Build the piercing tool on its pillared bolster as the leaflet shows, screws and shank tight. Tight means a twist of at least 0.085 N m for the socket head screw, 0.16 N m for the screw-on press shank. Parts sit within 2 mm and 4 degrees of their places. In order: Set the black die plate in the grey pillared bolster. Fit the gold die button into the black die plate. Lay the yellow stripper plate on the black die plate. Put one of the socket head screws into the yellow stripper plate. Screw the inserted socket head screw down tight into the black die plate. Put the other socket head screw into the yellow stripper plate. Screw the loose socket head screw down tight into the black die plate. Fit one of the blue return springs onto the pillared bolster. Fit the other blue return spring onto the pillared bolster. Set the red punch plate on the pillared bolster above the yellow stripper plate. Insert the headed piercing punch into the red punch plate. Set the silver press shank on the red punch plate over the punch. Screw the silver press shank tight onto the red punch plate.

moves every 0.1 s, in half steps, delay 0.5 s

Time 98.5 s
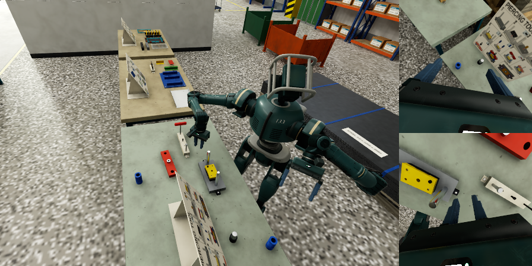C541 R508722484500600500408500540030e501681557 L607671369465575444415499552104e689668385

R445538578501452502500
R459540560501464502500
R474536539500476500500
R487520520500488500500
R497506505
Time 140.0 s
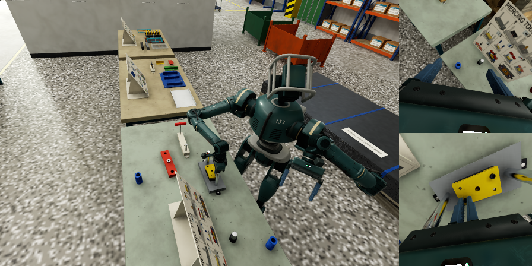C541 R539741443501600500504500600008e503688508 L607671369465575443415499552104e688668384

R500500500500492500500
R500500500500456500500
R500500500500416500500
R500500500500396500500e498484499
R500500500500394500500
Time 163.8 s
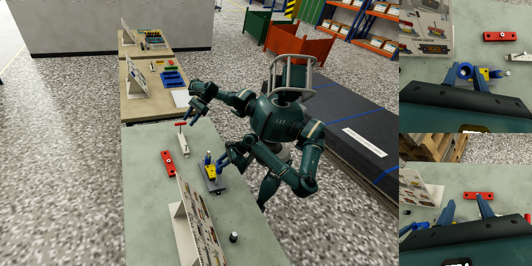C541 R492672472448575460439499579050e501664558 L537705428439579490486501599034e626683387

L500540500
L502554499
L502562499
L502562499
L500562500
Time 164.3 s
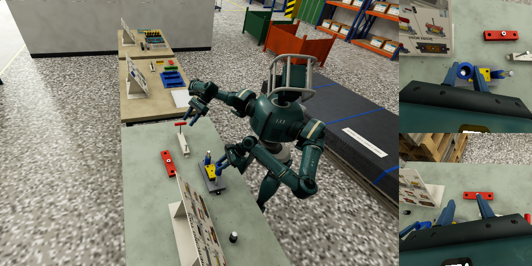C541 R492672472448575460439499579050e501664558 L537710428438578491486501599034e627686387

L500560500
L500546500
L500530500
L500514500
hold
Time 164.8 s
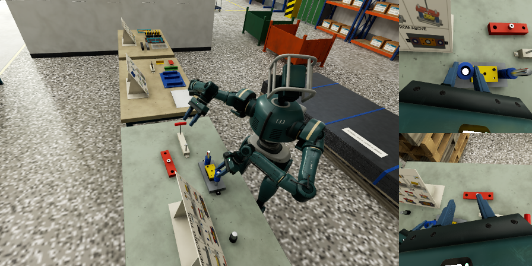C541 R492672472448575460439499579050e501664558 L537726427438578490486501599034e630695388

hold
hold
R490520501498516492528 L502500501
R479542500496532487500 L502504501500500500517
R473560500494542481500
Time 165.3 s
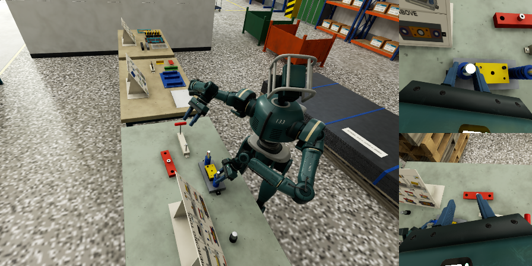C541 R492672472448575460439499579050e501664558 L537736427438578490486501599034e631699389

R468572499493550475500 L502498501
R466576499492556473500 L507472502e500480492
R469576501493556475500 L514446498
R469576501493556475500 L539432491500496500500
R468576499492556473500 L563430482500490500500
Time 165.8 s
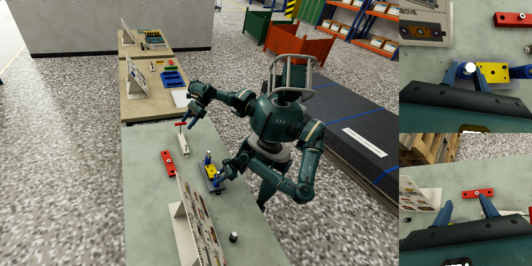C541 R489680472447579469457507590071e500666556 L537736427438578490486501599046e631700389

R472574496492556473500e494516479 L574434466501484502500
R472576498494556473500 L573440450499478502500
R470574498493556475500 L572448438498474501500e568464476
R470576496493556475500 L571452430500472500500
R472576496492554473500 L571454428500470500500
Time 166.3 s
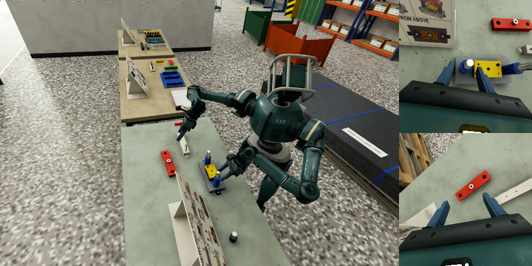C541 R480702472458590489512517598078e498672550 L545722426438578488483501598051e636693385

R474580495492556473500 L572456425498468501500
R473580493493556475500 L570458424498468501500
R473578493493552477500 L570458424498468501500
R480566495494540481500 L570456426500468500500
R487550498497526488500 L570456426500468500500e573470508
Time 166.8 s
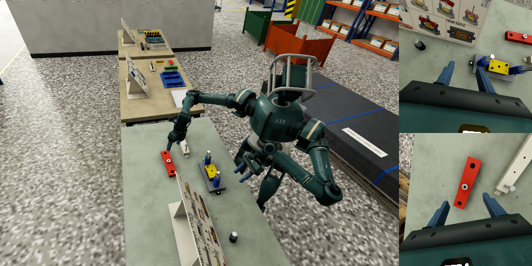C541 R472723471480598501564513575078e498678544 L566707410442577473460501591051e655684380

R493526498498512494500 L572456425499468502500e571472515
L570458426499470502500e566478519
R500500500 L571458428498470501500e564478519
L567458431498470501500
L555466445498476501500
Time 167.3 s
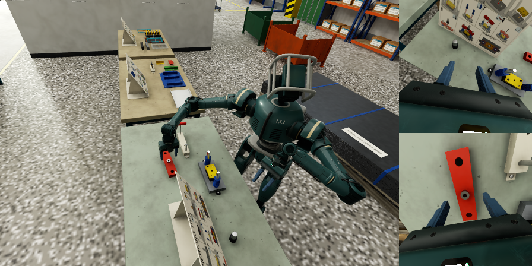C541 R466741470500600500590500543078e498684538 L583696391450576458437501577051e671679380

L540478459500482500500
L521488479
hold
hold
hold
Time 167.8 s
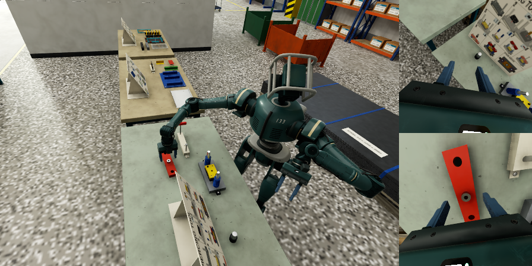C541 R466743470501600500592499540078e498685537 L603684372462574445417500556051e689672385

R502518499
R502536499
R502542499
R499536498
R499530498
R500526500
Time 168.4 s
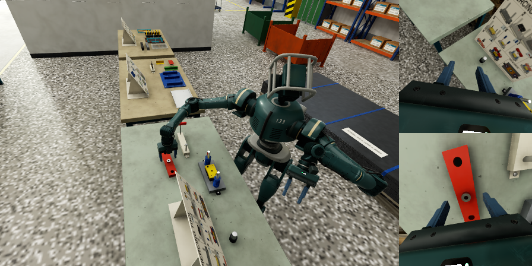C541 R466743470501600500592499540078e498685537 L607682369465574443415500552051e693671386

R501516502
hold
hold
R500500500498500501460
R500500500498500501460
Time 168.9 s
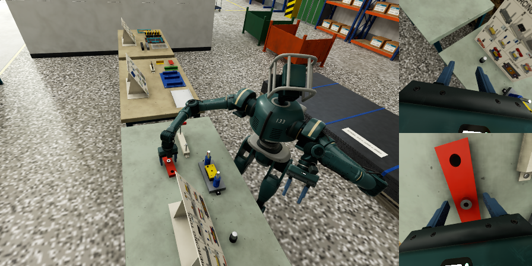C541 R466753470501600500592499540078e499689536 L607682369465574443415500552051e693671386

R500500500500500500460
R500500500500500500460
R500500500500500500460
R500500500501500502460
R499500498501500502490
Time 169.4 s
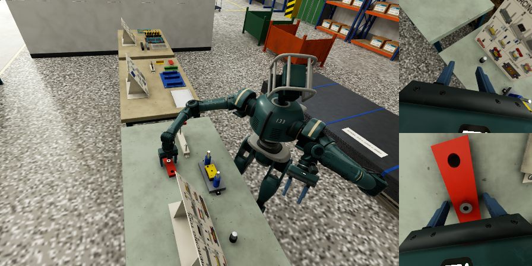C541 R466755470501600499592500540070e499690537 L607682369465574443415500552051e693671386

R499500498500500500490
R499500498500500500490
L499500498
hold
hold
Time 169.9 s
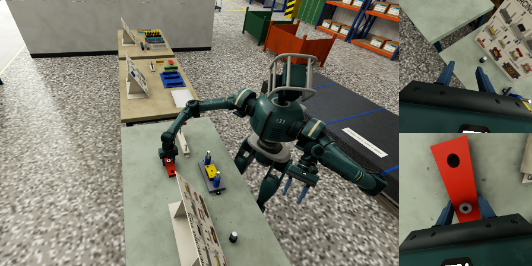C541 R466755470501600500592499540052e499690536 L607682369465574443415500552051e693671386

hold
R502472499501496502500
R508442498501490502500
R514408492498480501500
R523380487496470501500
R528384488499464502500
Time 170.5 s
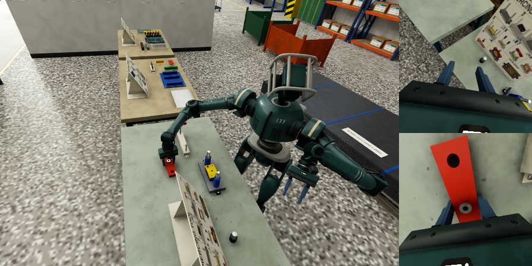C541 R466755470501600500592499540052e499690536 L607682369465574443415500552051e693671386

R528396490498464501500
R529410492500464500500
R529414492498464501500
R530422489498464501500
R528430490498464501500
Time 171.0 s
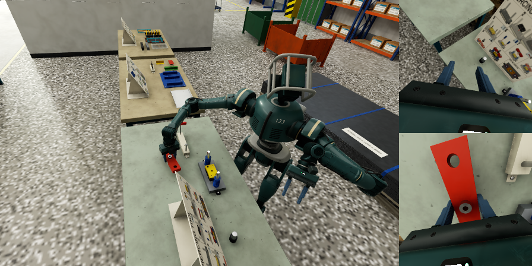C541 R470738469501600500583499556052e498683538 L606682369465575443415500552051e693671386

R528440490500464500500
R531446491501464502500
R531454491499466502500
R529460492498466501500
R529470494500464500500e498480494
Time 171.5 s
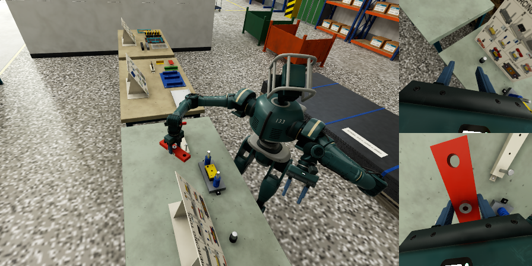C541 R477719467501600500560499580052e497678537 L606682369465575443415500552051e693671386

R531476491500464500500e498478499
R529482492500466500500e499486496
R529484492500464500500e500494492
R529488494500464500500e500498492
R531488491500466500500e500498492
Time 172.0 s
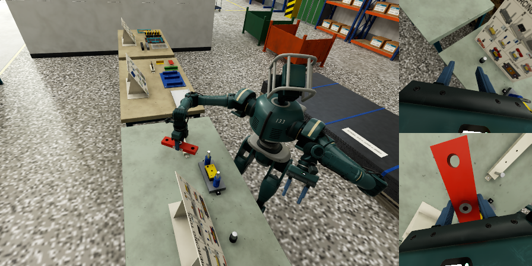C541 R484709464501600500530500595052e497674535 L606682369465575443415500552051e693671386

R531488491501466502500e500496492
R531488493501464502500e500494492
R529488494500464500500e502488493
R529488492500466500500e501478496
R529488492500466500500e500482494
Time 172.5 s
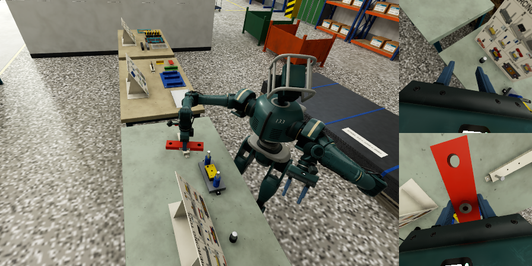C541 R493707461501600500491500600052e497672533 L606682369465575443415500552051e693672386

R531486491500464500500e500490494
R529486492500464500500e501494487
R529488492500466500500e501498487
R529488492500466500500e501498487
R531488493500464500500e501498487
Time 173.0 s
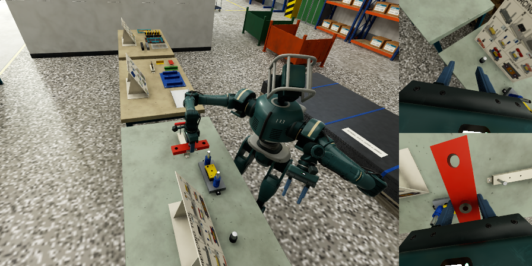C541 R500707459501600500461500592052e497670532 L606683369465575443415500552051e693672386

R529488494500464500500e501498487
R529488494501464502500e501498487
R529488492501466502500e501498487
R531488491500466500500e501498487
R531490491500464500500e502494485
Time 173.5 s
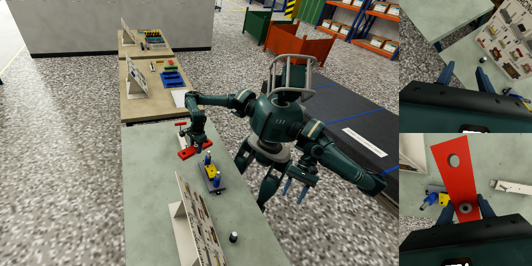C541 R507707457501600501432500573052e497670528 L606682369465575443415500552051e693672386

R531492491500464500500e502494485
R529494492500464500500e502496485
R529496492498464501500e502500487 Le500496500
R529502494500466500500e502500485
R529504494500466500500
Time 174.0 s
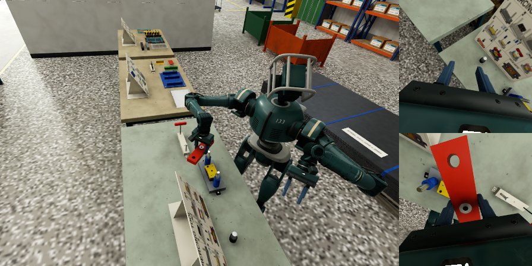C541 R516707454501600501409500542052e497670524 L606682368465575443415500552051e693672386

R529506492500464500500
R529512494500464500500
R529514492500466500500
R529516492500468500500
R524512495500474500500
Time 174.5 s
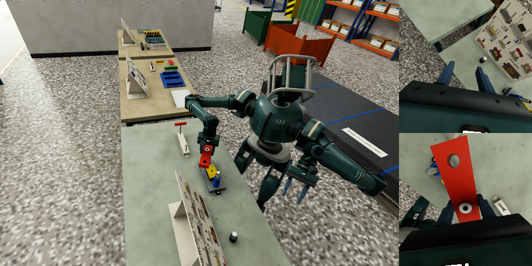C541 R524709452501600501400500509052e498671520 L606682368465574443415500552051e693671386

R516506497500482500500
R508498500500490500500
R504492499
R502488499
hold
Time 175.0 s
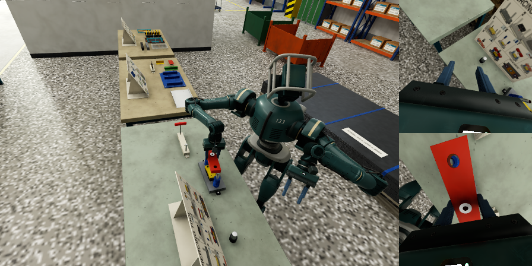C541 R531715450501600501402501478052e499674516 L606682369465575443415500552051e693671387

hold
hold
hold
R502486501
hold
